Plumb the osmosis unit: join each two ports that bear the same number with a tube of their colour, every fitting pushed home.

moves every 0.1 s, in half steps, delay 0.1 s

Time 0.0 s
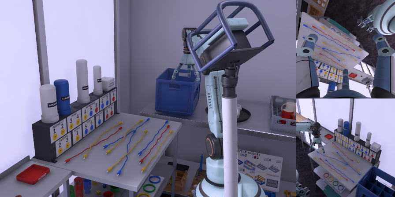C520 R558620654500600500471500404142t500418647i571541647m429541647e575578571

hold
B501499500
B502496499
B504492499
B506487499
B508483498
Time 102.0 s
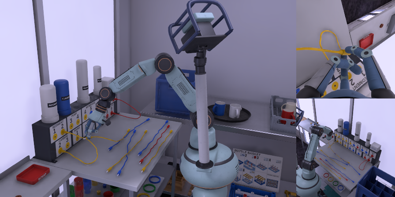C520 R422689606461587470413454480019t500529602i511501644m487502645e523593631

R403484491488558498500
R399508515486558500500
R406524533488556504500
R421534538490546503500
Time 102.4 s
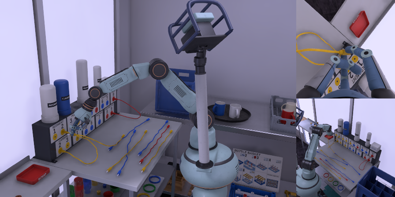C520 R402685603452585481413456522019t500529602i511501644m487502645e513601626

R439536536492534503500
R456532531496518503500
R473524522
R488512512
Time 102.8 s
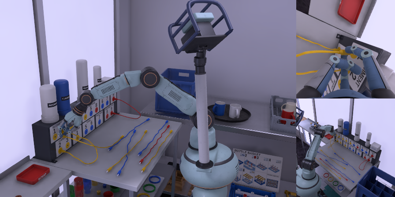C520 R388692611446584489422456545019t500529602i511501644m487502645e504612626

R497504505
hold
R500500500500502500500
R500500500
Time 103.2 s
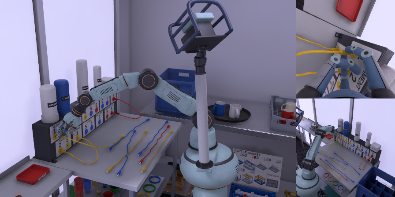C520 R386693613446583489423456545019t500529602i511501644m487502645e502614627

hold
hold
hold
R492504503500506502500
R484506504500512502500
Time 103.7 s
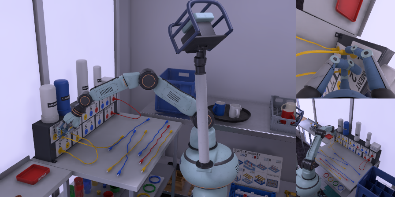C520 R386693613446583490423456546019t500529602i511501644m487502645e502613627

R484508504
R491508505500504500500
R493506507
R491504507
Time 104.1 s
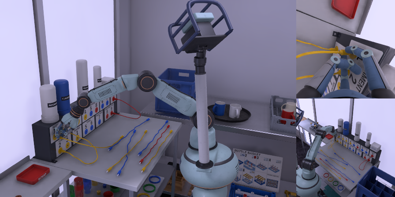C520 R383695614445583493426455550019t500529602i511500644m487502645e500616626

R492502503
R494500501
hold
hold
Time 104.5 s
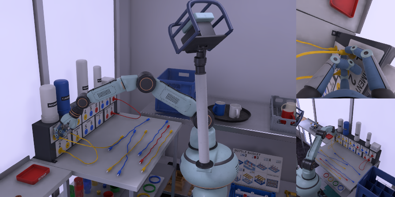C520 R382695615445583493426455550019t500529602i511500644m487501645e499618626

hold
hold
hold
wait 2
R488500502506500499500
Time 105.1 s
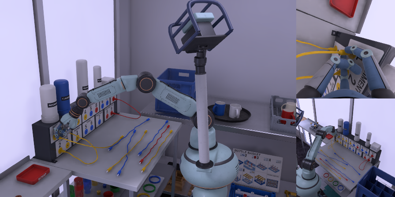C520 R382695615445583493426455550019t500529602i511499644m487501645e499618626

R482498503512500496500
R484500502517500493500
R486500500523500492500
R490502498527500492500
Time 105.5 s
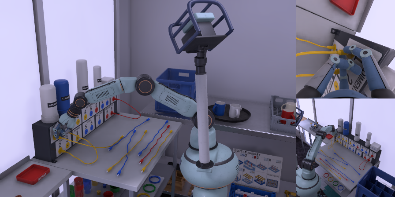C520 R380695615447585500425454547020t500529602i510496642m487497644e497622624

R492502499525500492500
R492502501516500496500
hold
R492500503502502500500
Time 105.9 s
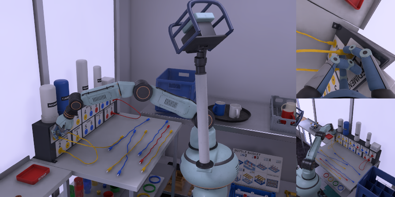C520 R380695615453587513422451539020t500529602i510495642m487496643e494628620

hold
hold
hold
R494502503487500506500
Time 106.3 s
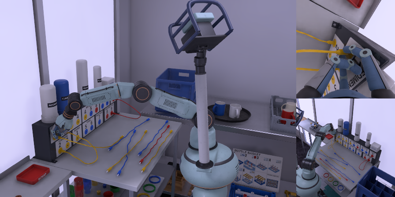C520 R379695615453587514422451539020t500529602i510495642m487497643e494629619

R491502505473498510500
R491500509468498513500
R493502507471500510500
R492502503494500503500
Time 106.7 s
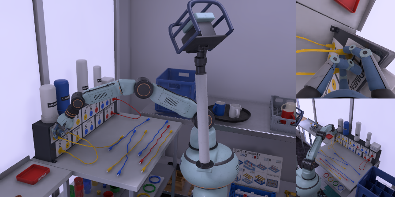C520 R379695615448585501424453546020t500529602i510495642m487496643e496624624

R492502499517500495500t500499500
R491500497529500490500t500497497
R491502497531500489500t500498496
R492502499519502495500t500500498
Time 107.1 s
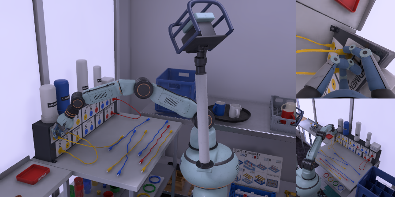C520 R379695615450586506423452543019t500528601i510495642m487496643e495626622

R492500501508502499500t500501501
R494500503502500500500
hold
hold
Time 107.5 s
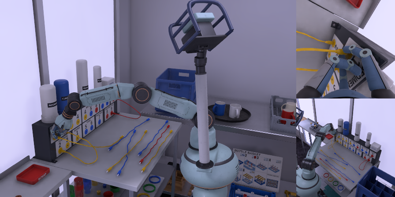C520 R379695615453587514422451539019t500528600i510495642m487496643e493630619

Rt500501502i510506499m490506499
hold
R494502503m490506499
Rt500499496i513506500m489505498
Rt500498496i514508502m492504500
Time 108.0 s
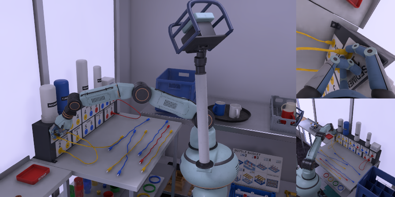C520 R378695615452587514422451539028t500528601i517499640m480501642e493630619

Rt500496498i515510503m495502501
Rt500499499i518516506m498501502
Rt500501502i516520506m500500501
Rt500503502i511522506
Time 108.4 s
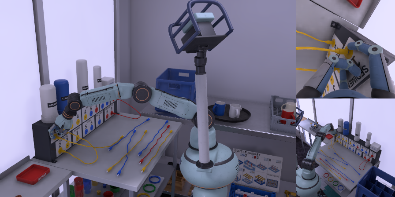C520 R379695615452587514422451538037t500525598i527500640m472504642e493630619

Rt500503504i505524506
Ri501521505
Ri498519505
R492500503500504500500t500500501i497513503
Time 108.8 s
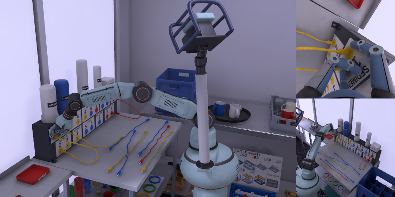C520 R379695615452587514421451537041t500528601i530504644m473504642e494629619

R503504504503502510500i498511502
R514510500507502519500
R524512496510500523500
R529512491510498523500
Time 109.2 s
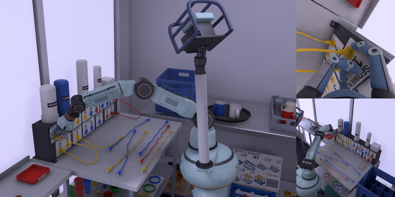C520 R380696615446582516425444535040t500528602i527510646m473504642e497622619

R529510490507498521500m502503502
R524508488507498517500m504505503
R513506492503498510500m505506504
R504502497m504505502
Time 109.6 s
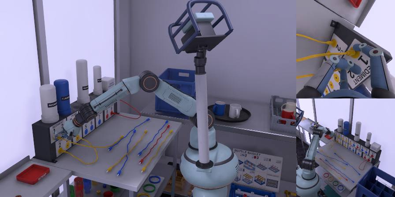C520 R386698613433571520435430530041t500528602i527515646m474507644e503614618

R500502502500500500500m503503501
hold
Rm501501501
Ri491505502m508496501
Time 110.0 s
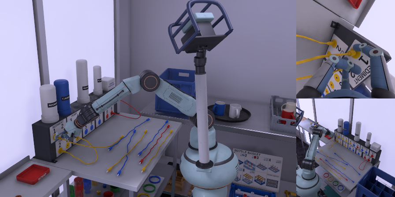C520 R386698612432570520436429529039t500528603i527515646m478512646e503613618

Ri489498500m515492494
Ri484491494m516491492
Ri486487493m516491491
Ri486488492m514492491
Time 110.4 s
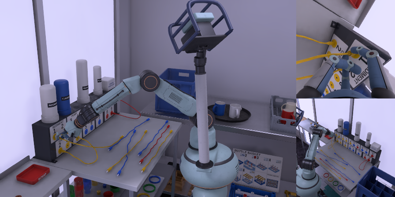C520 R386698613432571520435429529022t500528602i515511645m491505641e503613618

Ri486489490m514493489
Rm515494489
Ri486493491
Rt500500499i487496493m513497491
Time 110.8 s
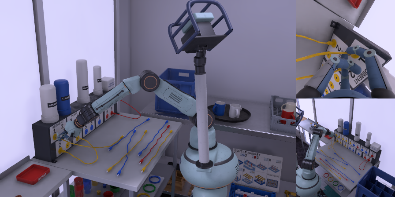C520 R386698613432570520436429529015t500528603i512504642m494500639e503613618

Rt500500497
hold
hold
hold
R498494502
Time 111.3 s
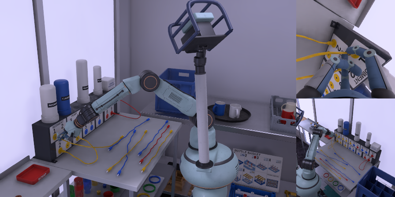C520 R386698613432570520436429529015t500528600i512504642m494500639e503613618

R491488507
R483488511
R477494512t500500503
R474498512i488503496m512503495
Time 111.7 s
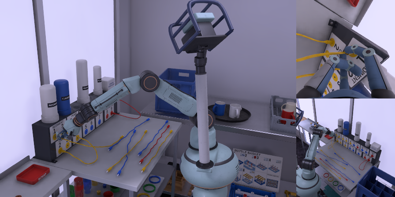C520 R384696614432571520435430529017t500528600i513497640m494495637e503614618

R468498515t500499500i488506497m511506496
R466496517i491508500m509509498
R464498518i489508499m513508496
R468498517m510507498
